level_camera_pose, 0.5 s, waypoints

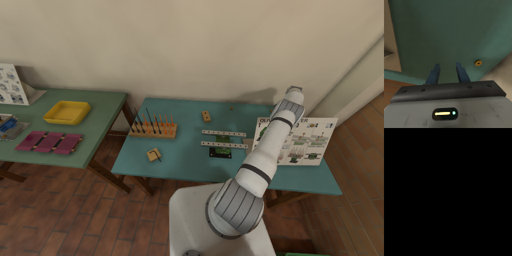R 641 735 688, 20 98 8, -37 0 93, 40. Base. Camera 808, 0 79 62, 100 0 0
R660684422520598508463500593040 B500500500

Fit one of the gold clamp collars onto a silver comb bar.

R660687422520598508463500593040 B503500500
